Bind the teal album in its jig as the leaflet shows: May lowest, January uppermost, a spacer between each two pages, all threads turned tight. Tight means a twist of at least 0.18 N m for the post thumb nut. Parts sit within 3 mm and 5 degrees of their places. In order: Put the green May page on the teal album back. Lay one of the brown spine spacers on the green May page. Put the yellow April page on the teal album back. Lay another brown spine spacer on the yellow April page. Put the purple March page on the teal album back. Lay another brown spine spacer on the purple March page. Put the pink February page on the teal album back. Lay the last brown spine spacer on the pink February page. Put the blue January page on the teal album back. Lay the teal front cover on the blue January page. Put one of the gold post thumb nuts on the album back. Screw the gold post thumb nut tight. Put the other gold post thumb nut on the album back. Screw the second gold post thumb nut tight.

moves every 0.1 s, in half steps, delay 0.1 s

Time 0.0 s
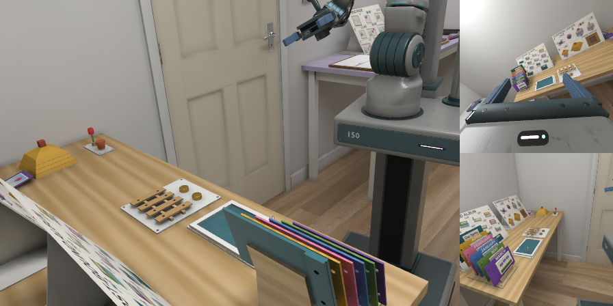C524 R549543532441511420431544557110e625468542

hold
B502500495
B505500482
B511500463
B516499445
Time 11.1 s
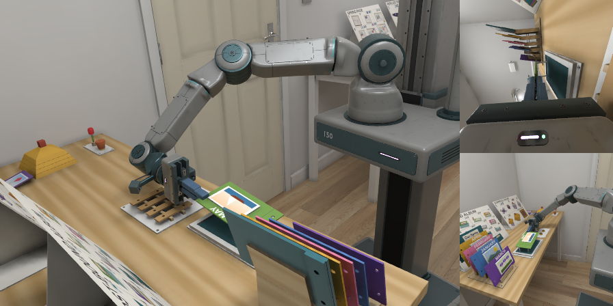C524 R479614437569516429490599512002e499555516

R503516497511500512500
R505516497513500513500
R503512497511500512500e499484502
R501508498508500507500
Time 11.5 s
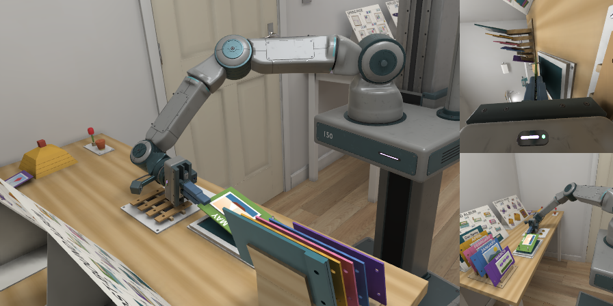C524 R479618436567527431482596520002e499550516

hold
hold
hold
R500498500500500500540
R500498500500500500540
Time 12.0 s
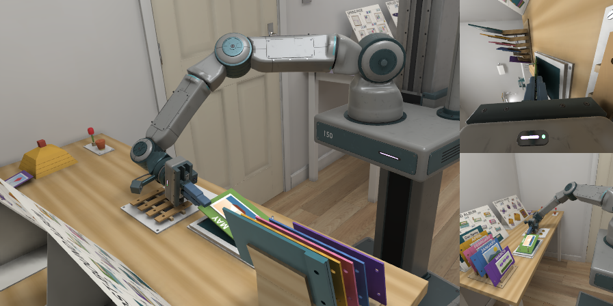C524 R479618436567529432481596521002e499550516

R500500500500500500540
R500500500500500500524
hold
hold
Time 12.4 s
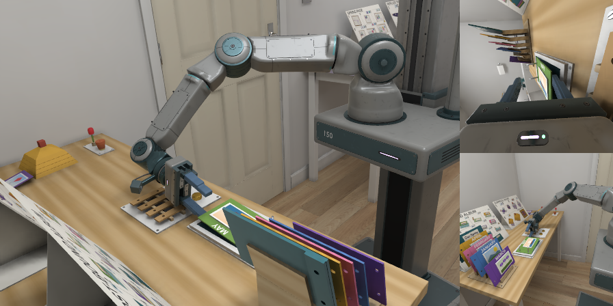C524 R479618436567529432481596521066e499550516

R499500502
R491498508
R482494517
R475478525
R472464528501502504500
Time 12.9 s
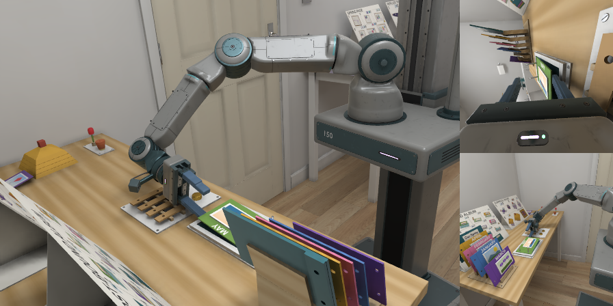C524 R477617438567529432481596522066e499550517

R475468523503508522500e509456541
R483486513506516538500e519432557
R489502507509520547500e523422556
R489510503511522550500e527420545
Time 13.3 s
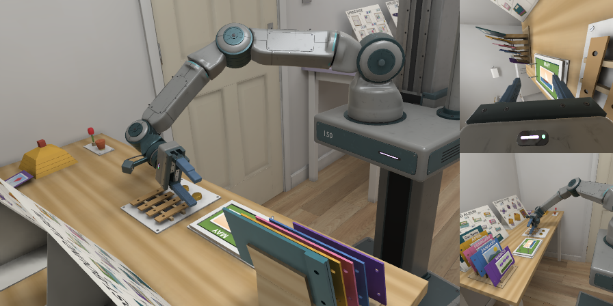C524 R472613442555542428466590526066e503538526

R487514502511522550500
R488516504511522550500
R485514508510522552500
R482512509510522552500
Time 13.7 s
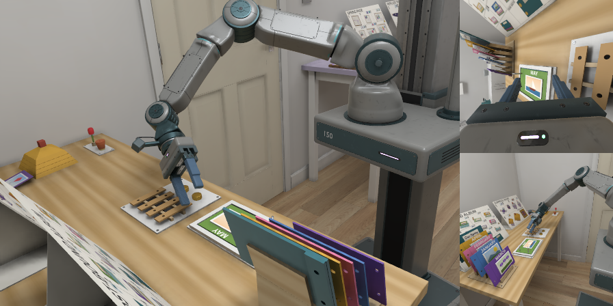C524 R470615443525562426441571539066e509525533

R479512512511524550500
R478514514511524550500
R475514517511522550500
R472514520511522550500
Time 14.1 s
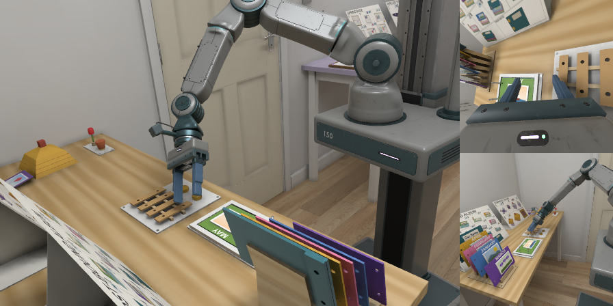C524 R467618445494569428428547552066e512520538

R472512522511522550500
R473510523509522547500
R478508520508518540500
R482506515508514534500
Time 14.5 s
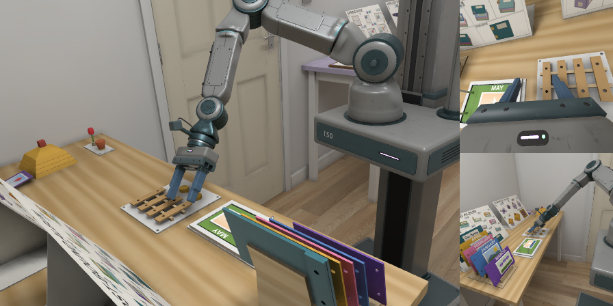C524 R461620449459566437426517565066e514523545

R486504510504510525500
R492502506503508516500
R494500504
R499502502501502503500
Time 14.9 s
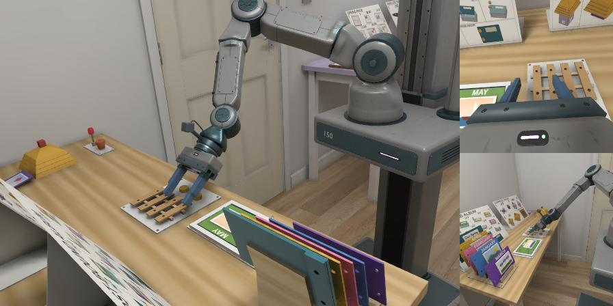C524 R458621451443559443429501571066e512528547

hold
hold
hold
R499502497500500500462
R497504497
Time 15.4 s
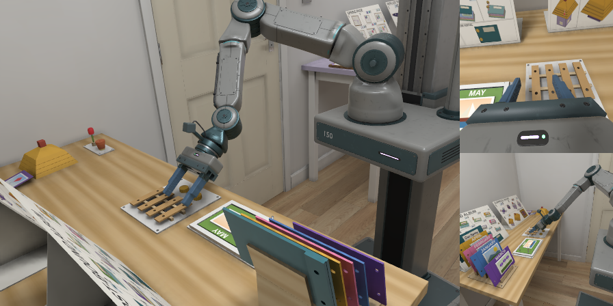C524 R458621451442558443430499571066e512528547

R497506497
R497506495
R496508494
R496508494
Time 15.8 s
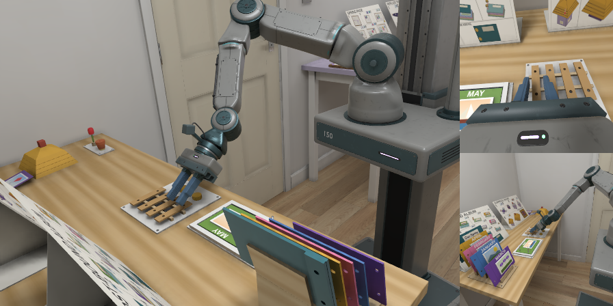C524 R458622450442558443430499571028e512530546

R496508494
R496506494499500502500
R496508494
R495510496
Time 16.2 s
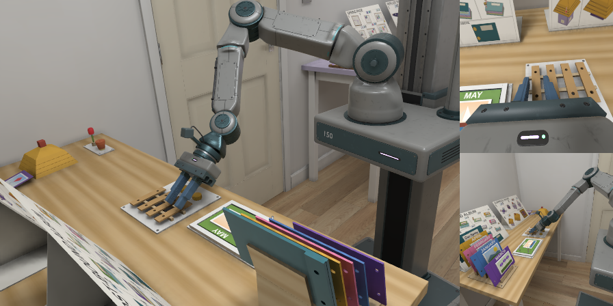C524 R457624449441558443430499571028e511532545

R495512496
R495514496
hold
hold
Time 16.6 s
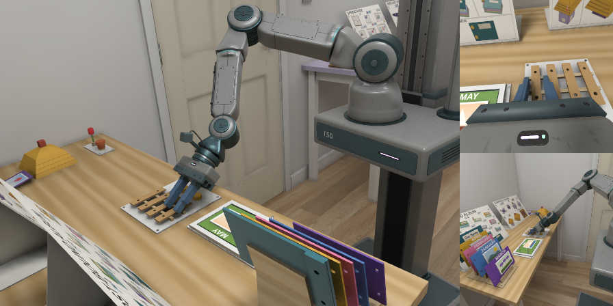C524 R455626448441558443430499572028e509535545

hold
R500500500500500500472
hold
hold
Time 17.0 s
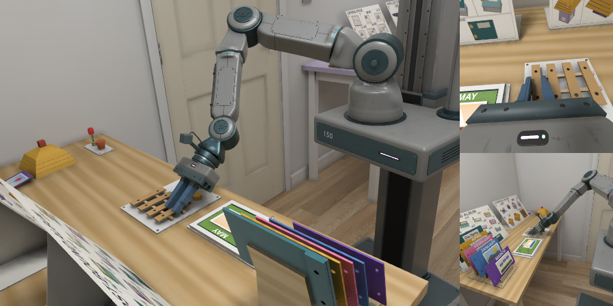C524 R455627448441558443430499572019e509535545

hold
R500498500
R500484500
R505470497
R523454487
R544448475
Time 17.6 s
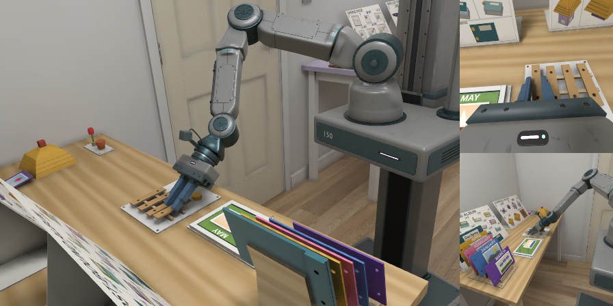C524 R456624448441558443430499571019e510532545

R570460460
R587476449e496470461
R595486443e489480450
R597488444e487486445
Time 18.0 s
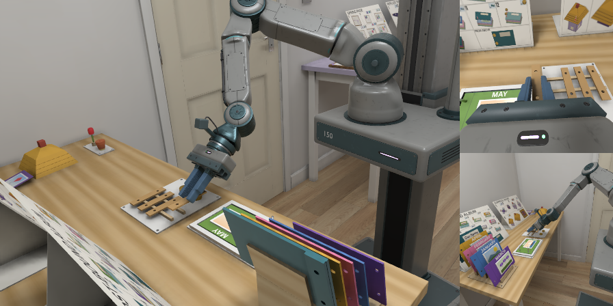C524 R469615441441558443430499572019e511524540

R599488444e484494440
R597488444e484498435
R594490445e484502427
R592494446e484508421
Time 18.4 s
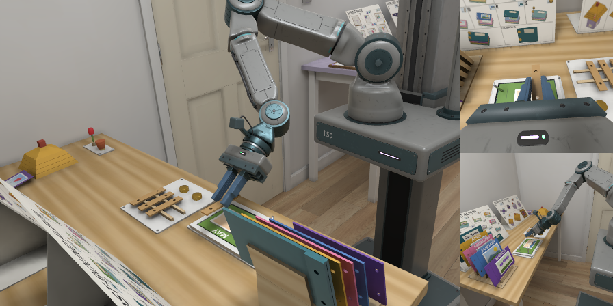C524 R489613429441557443430499572019e508522528

R578502448e484518421
R560510453e484526427
R537512464e489524446
R522510478
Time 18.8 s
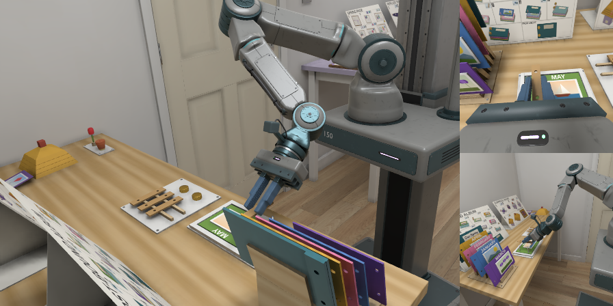C524 R505613419441557443430499572019e505525512

R510506489
R506502496
hold
hold
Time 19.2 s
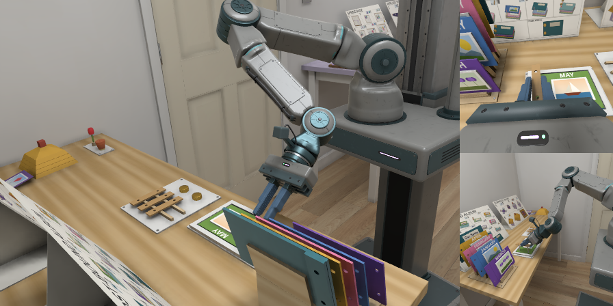C524 R508614416441557443430499572019e504528507

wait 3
R498506499
R496510499499500497500
R496514499
R498514499
